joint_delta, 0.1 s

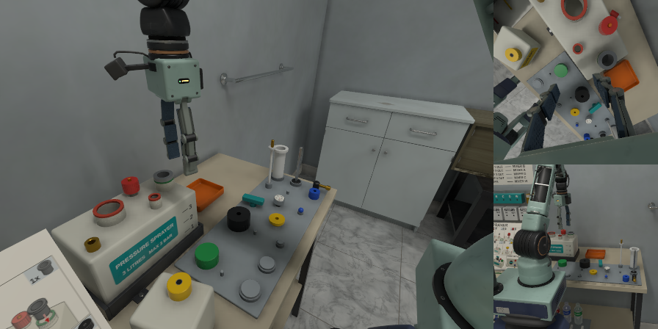R joints 15 26 23 88 -12 67 -58, 550 13 1016, 1 -1 -100, 93 -37 1, 70. Torso joints 314. Base. Camera 224 315 1232, 44 -76 -47, -86 -51 3

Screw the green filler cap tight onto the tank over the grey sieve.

R538459542565504483335500 B500500500
